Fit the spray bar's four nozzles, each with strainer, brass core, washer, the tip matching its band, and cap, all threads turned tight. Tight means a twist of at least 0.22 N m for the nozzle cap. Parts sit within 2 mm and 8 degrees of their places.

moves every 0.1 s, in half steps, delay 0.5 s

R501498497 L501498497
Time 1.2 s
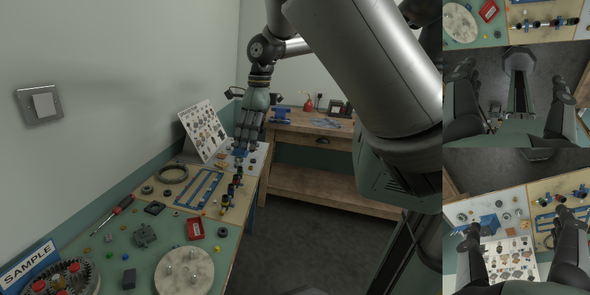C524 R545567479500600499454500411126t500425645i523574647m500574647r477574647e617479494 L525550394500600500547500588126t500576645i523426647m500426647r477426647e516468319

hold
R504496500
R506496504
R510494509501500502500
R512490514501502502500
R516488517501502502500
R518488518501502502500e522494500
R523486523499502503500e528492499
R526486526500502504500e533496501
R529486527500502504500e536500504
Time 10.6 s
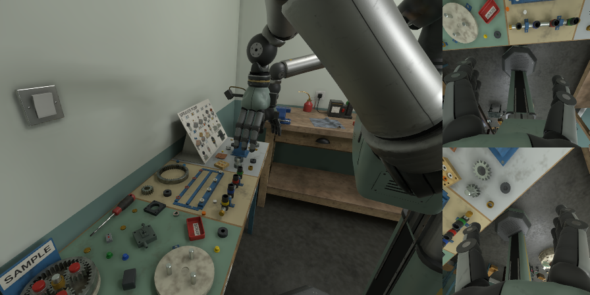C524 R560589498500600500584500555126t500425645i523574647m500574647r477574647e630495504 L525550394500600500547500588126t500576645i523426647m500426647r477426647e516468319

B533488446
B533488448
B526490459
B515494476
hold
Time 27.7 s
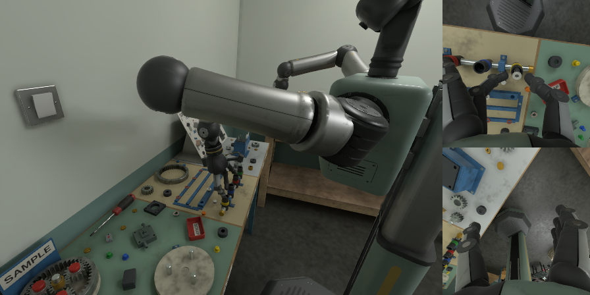C524 R577589522500600500593500537126t500425645i523574647m500574647r477574647e647495514 L505608406525596493472500404027t500524645i523399631m500479647r477399631e475509344

L497510499
L499512498
L501510497
L501508497
L501506497
hold
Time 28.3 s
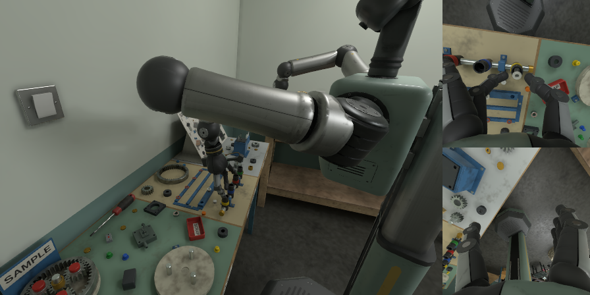C524 R577589523500600500593500537126t500425645i523574647m500574647r477574647e647495514 L504608406525597493472500404027t500524645i523399631m500479647r477399631e475509344

hold
hold
Lt500497500i500498498m500504500r500498498
Lt500496500m500505500
Lm500505500
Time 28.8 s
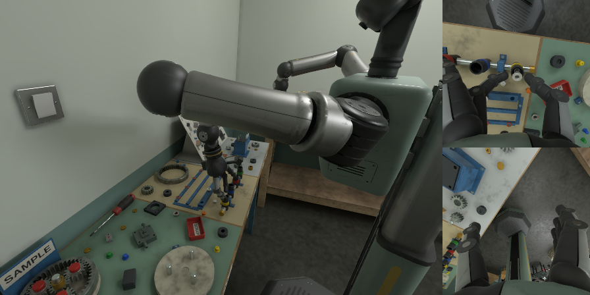C524 R577589523500600500593500537126t500425645i523574647m500574647r477574647e647495514 L504611406525596493472500404027t500524645i523399631m500479647r477399631e475511345

Lt500496501i500498498m500505500r500498498
Lt500496501m500505500
Lt500496500m500505500
Lt500495500m500505500
Lt500498499i500498498m500503499r500498498
Lt500498499i500499499m500504498r500499499
Li500501500r500501500
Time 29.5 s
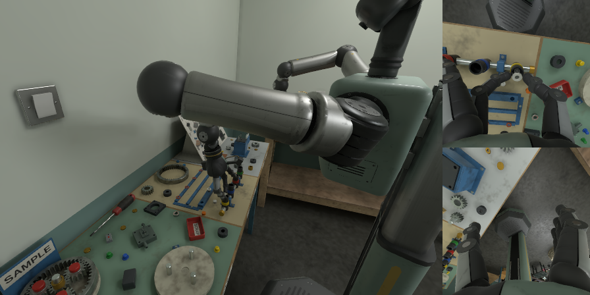C524 R577589523500600500593500537126t500425645i523574647m500574647r477574647e647495514 L504611406525597493472500404019t500520645i523400631m500484647r477400631e475511345

hold
hold
hold
hold
L501496497501500502500i500497497m500503499r500497497
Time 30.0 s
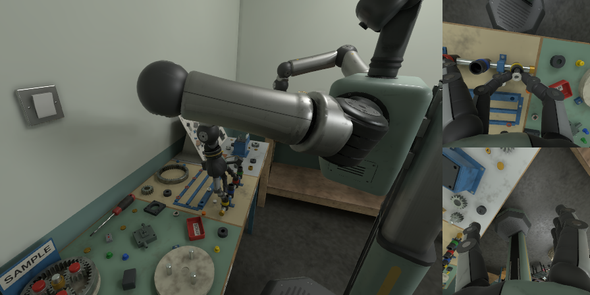C524 R577589523500600500593500537126t500425645i523574647m500574647r477574647e647495514 L504611406525597493472500404014t500518645i523401632m500486647r477401632e475511345

L501494497
L501490497502500506500
L503488497504500509500
L507484497504500514500
L506482498504500516500
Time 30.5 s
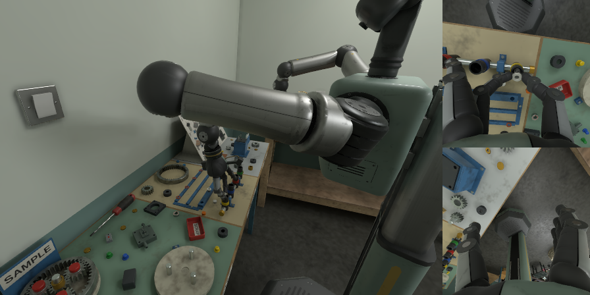C524 R577589523500600500593500537126t500425645i523574647m500574647r477574647e647495514 L504611406525597493472500404014t500518645i523405636m500486647r477405636e475511345

L506482498505500513500
L505484496505500513500
L503488497
L501492497
L501496497498500501500
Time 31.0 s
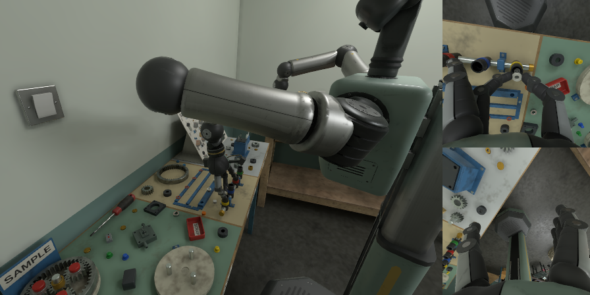C524 R577589523500600500593500537126t500425645i523574647m500574647r477574647e647495514 L505609406518598495472500404014t500518645i523407637m500486647r477407637e475509344

hold
L502498499
hold
hold
hold
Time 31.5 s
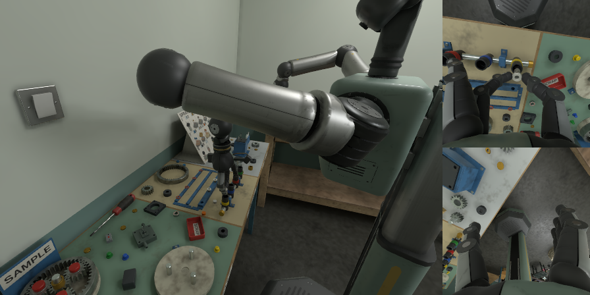C524 R577589523500600500593500537126t500425645i523574647m500574647r477574647e647495514 L505605406509600498472500404014t500518645i523407637m500486647r477407637e476506343

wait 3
L501502497502500499500
L501506497502500495500
L501510497501500493500
L499510498501500493500
L501510497
L501510497
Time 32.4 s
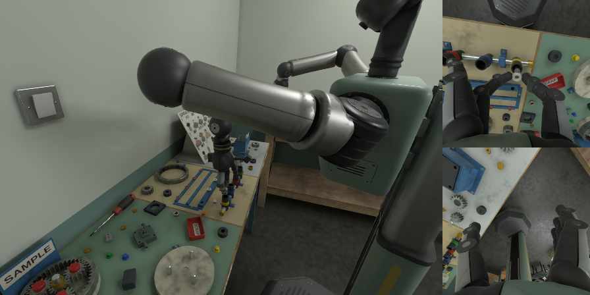C524 R577589523500600500593500537126t500425645i523574647m500574647r477574647e647495514 L505605406509600497472500404014t500518645i523407637m500486647r477407637e476506344

L501510497
L501510497e500498504
L501508497e500500504
L502504499e499500503
L502502499e499502503
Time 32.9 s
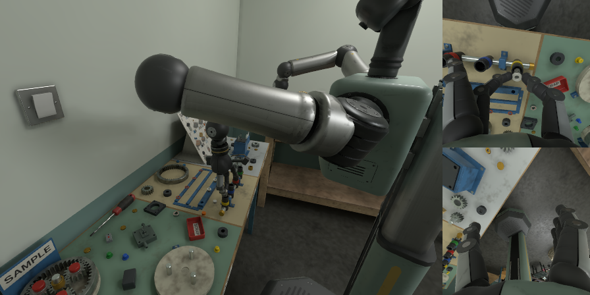C524 R577589523500600500593500537126t500425645i523574647m500574647r477574647e647495514 L505608406514599498472502404014t500518645i523407637m500486647r477407637e475508342

L501502497
L501502497
L501502497
L499502498
L501504497
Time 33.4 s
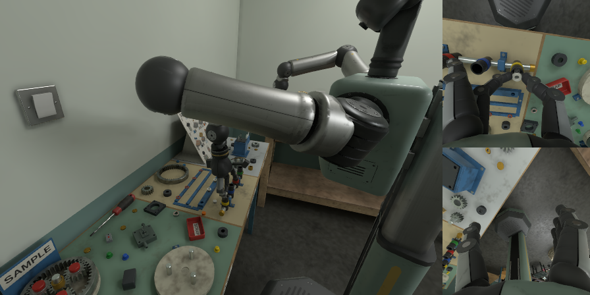C524 R577589523500600500593500537126t500425645i523574647m500574647r477574647e647495514 L505610406514599498472502404014t500518645i523407637m500486647r477407637e475509343

L502498499
hold
hold
hold
hold
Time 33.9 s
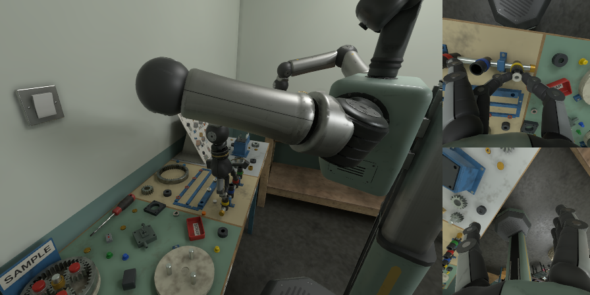C524 R577589523500600500593500537126t500425645i523574647m500574647r477574647e647495514 L505611406514599498472502404014t500518645i523407637m500486647r477407637e475509343

hold
L500498500
L498500501502500504500
L498500501503500507500
L500498500504500509500
L500498496504500509500
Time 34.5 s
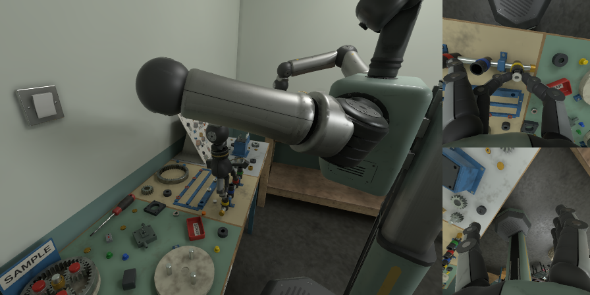C524 R577589523500600500593500537126t500425645i523574647m500574647r477574647e647495514 L505611406514599498472502404014t500518645i523407637m500486647r477407637e475509343

L501500493504500509500
L504500494503500512500
L507500495504500514500
L507500497505500513500
L508500499505500511500
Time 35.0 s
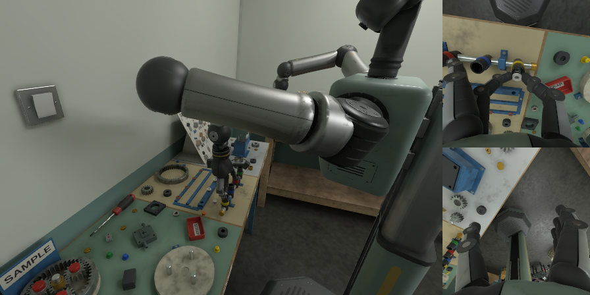C524 R577589523500600500593500537126t500425645i523574647m500574647r477574647e647495514 L505611407509600500472502404014t500518645i523407637m500486647r477407637e475509343

L507500497501500508500
L506500498i500496497m500502499r500496497
L504500498501500502500t500499500i500499499m500501500r500499499
Lt500501500i500499500m500499500r500499500
Li500501501r500501501
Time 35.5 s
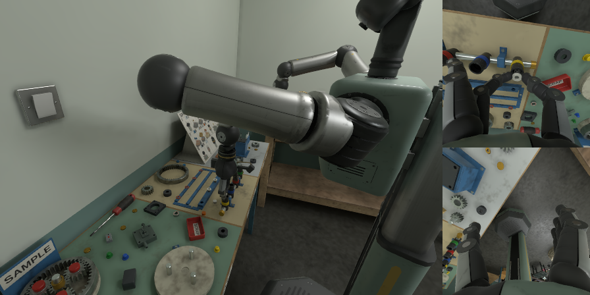C524 R577589523500600500593500537126t500425645i523574647m500574647r477574647e647495514 L505611406498600503472503404014t500518645i523407637m500486647r477407637e475508345

Lt500501500m500499500
L501500497t500502500m500499500
Lt500504500m500497500
Lt500505500m500496500
Lt500505500
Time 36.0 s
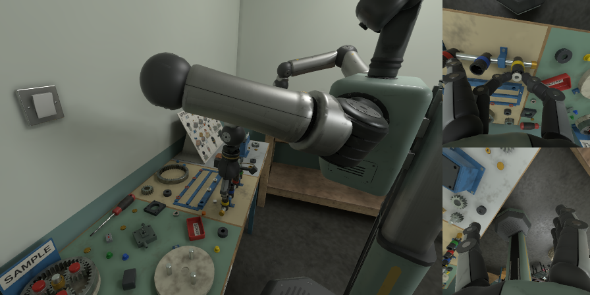C524 R577589523500600500593500537126t500425645i523574647m500574647r477574647e647495514 L506611406494600504472502404015t500518645i523407637m500486647r477407637e475508347

Lt500502500i500498498m500497500r500498498
Lt500499500i500494496m500498500r500494496
Li500493494r500493494
Li500493494r500493494
hold
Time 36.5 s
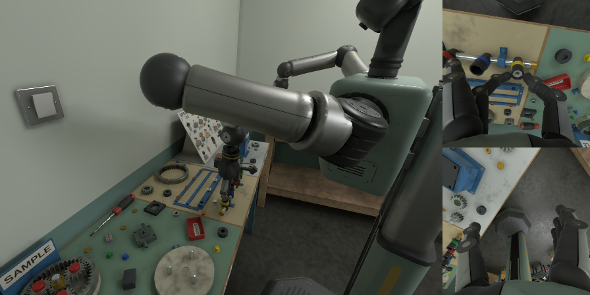C524 R577589523500600500593500537126t500425645i523574647m500574647r477574647e647495514 L506611406494600504472502404021t500522645i523407637m500483647r477407637e475508347

hold
L501482497t500501500m500499500
L502468499i500496496r500496496
L495470509500502500500
L484482524499502498500
L470504547497502497500e501500534
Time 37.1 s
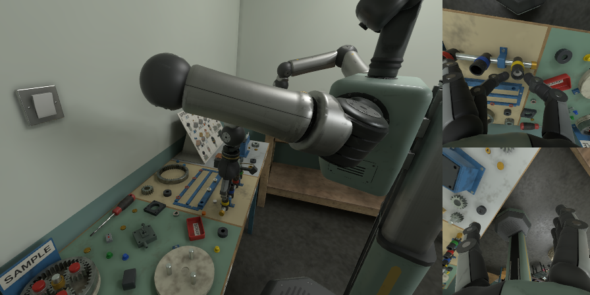C524 R577589523500600500593500537126t500425645i523574647m500574647r477574647e647495514 L506611406494600504472502404025t500522645i523402633m500480647r477402633e475508347

L458522565497502497500e503506555
L451532575496504495500i500496496r500496496
L451532575498504494500
L458534561498502496500
L468532543499502498500i500493494r500493494
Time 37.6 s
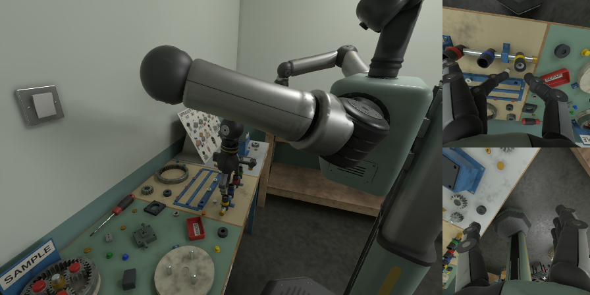C524 R577589522500600500593500537126t500425645i523574647m500574647r477574647e647495514 L505606408495600504471502404026t500523645i523402633m500479647r477402633e476505347

L482526525500502500500
L493518509500502500500i500496496r500496496
L498512501
hold
L501498497i500497497r500497497
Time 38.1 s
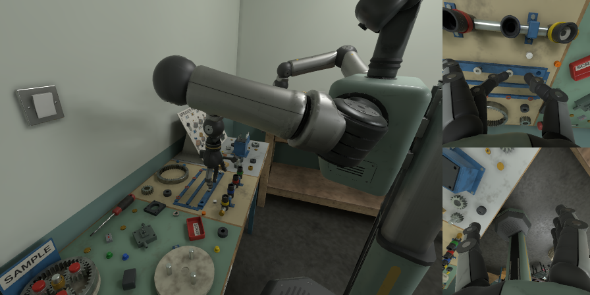C524 R577589523500600500593500537126t500425645i523574647m500574647r477574647e647495514 L492614427500600500469500405027t500523645i523402633m500479647r477402633e477509362

Li500496496r500496496
Li500496496r500496496
Li500496496r500496496
Li500496496r500496496
Li500496496r500496496
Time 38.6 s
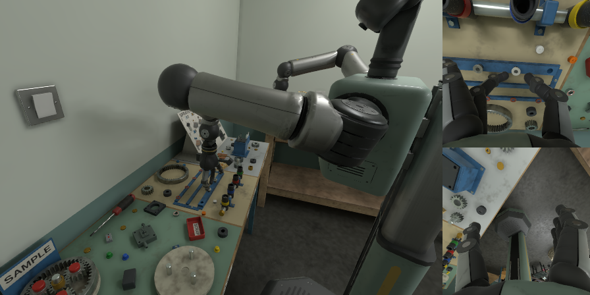C524 R577589523500600500593500537126t500425645i523574647m500574647r477574647e647495514 L490619431500600500467500406027t500523645i523401632m500479647r477401632e478513366

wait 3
Li500496496r500496496
hold
hold
L502504499
L502510499i500496496r500496496
L502516499
L501518497
L501516497
L501512497i500496496r500496496e500506506
Le503496507
Li500494494
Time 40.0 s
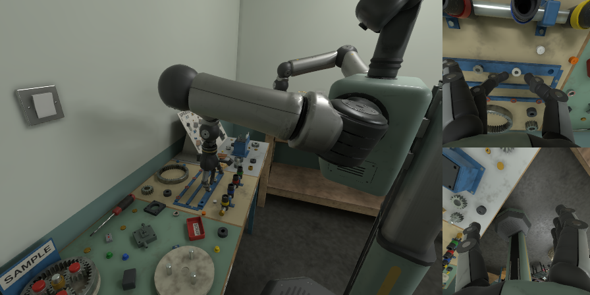C524 R577589523500600500593500537126t500425645i523574647m500574647r477574647e647495514 L490620431500600500467500406027t500523645i523402633m500479647r477402633e478513367

hold
Lr500496496
Li500496496
L499500498
Li500496496
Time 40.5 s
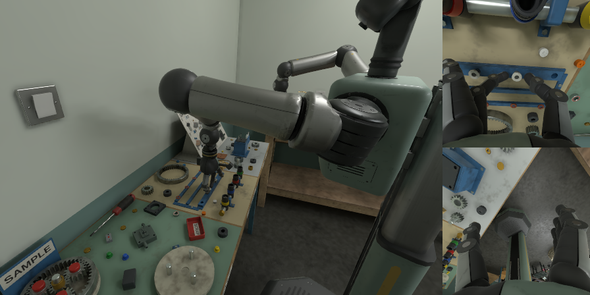C524 R577589523500600500593500537126t500425645i523574647m500574647r477574647e647495514 L490624431500600500467500406027t500523645i523402633m500479647r477402633e478515368

Li500496496r500496496
Lt500498500i500496496m500503500r500495495
L501498497t500495500m500506500
hold
Lt500495500m500506500
Lt500495500m500506500
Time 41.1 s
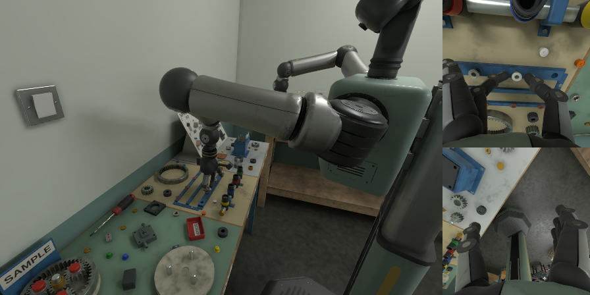C524 R577589523500600500593500537126t500425645i523574647m500574647r477574647e647495514 L490624431500600500467500406027t500523645i523401633m500479647r477403634e478515368

Lt500495500m500506500
Lt500498499i500497497m500504498r500496497
Li500498498r500498498
Li500499499r500499499
hold
Lr500503503
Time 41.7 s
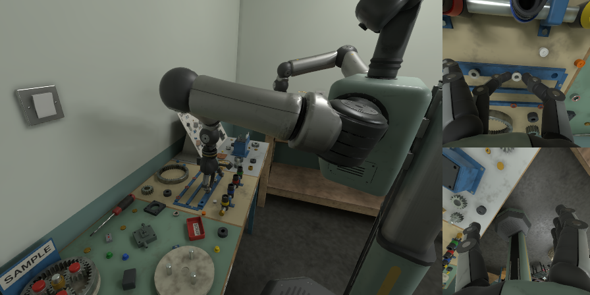C524 R577589523500600500593500537126t500425645i523574647m500574647r477574647e647495514 L490624431500600500467500406016t500518645i523402633m500485647r477402633e478515368

hold
hold
L501486497i500498498r500501500
L503472497500498500500r500499499
L510456494498494496500
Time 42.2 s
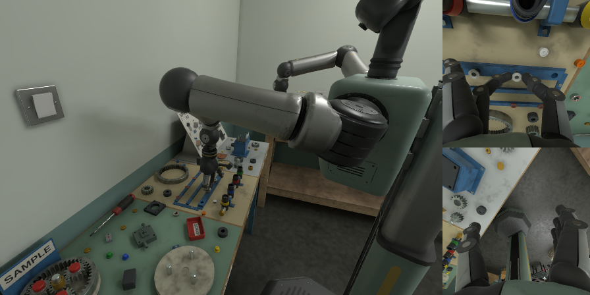C524 R577589523500600500593500537126t500425645i523574647m500574647r477574647e647495514 L490624431500600500467500406015t500519645i523404635m500486647r477401632e478515368

L524446490498488490500r500501501
L551436481496480484500
L572436470494476481500
L574446469497476482500
L565462473498478484500e496494476
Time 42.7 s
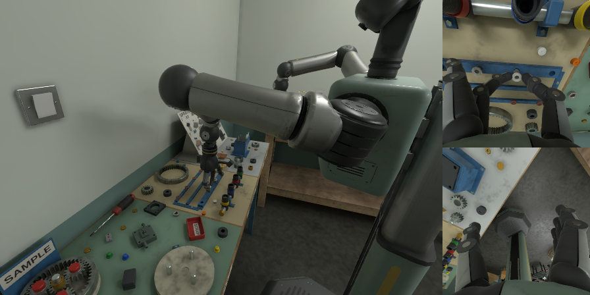C524 R577589523500600500593500537126t500425645i523574647m500574647r477574647e647495514 L490620431500600500468500405015t500519645i523406636m500486647r477403634e478513367

L546486481497484488500e496500486
L526504489499492492500
L513506495500496494500
L504502498
hold
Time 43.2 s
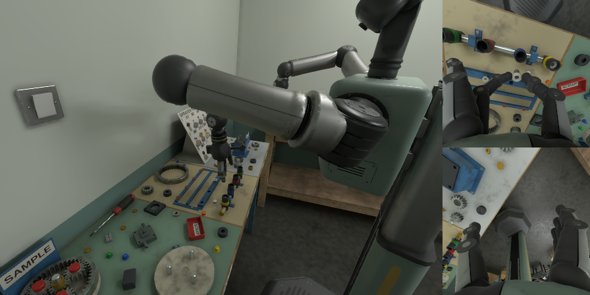C524 R577589523500600500593500537126t500425645i523574647m500574647r477574647e647495514 L506605426515599498487500401015t500519645i523406637m500486647r477405635e477508360

hold
hold
hold
hold
hold
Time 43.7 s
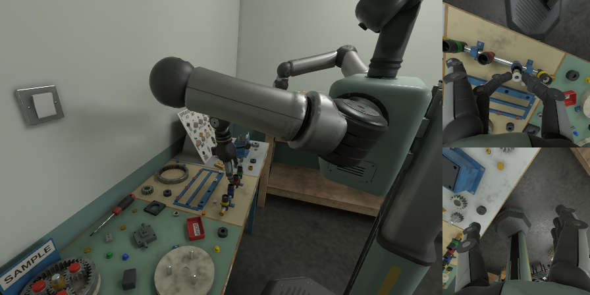C524 R577589523500600500593500537126t500425645i523574647m500574647r477574647e647495514 L512605424521598499493500400015t500519645i523406637m500486647r477405635e476509357

L501500497
L501504497498500501500
L501508497497502499500
L501508497497502499500
L499508498
L499508498498500501500
L501508497
L501508497
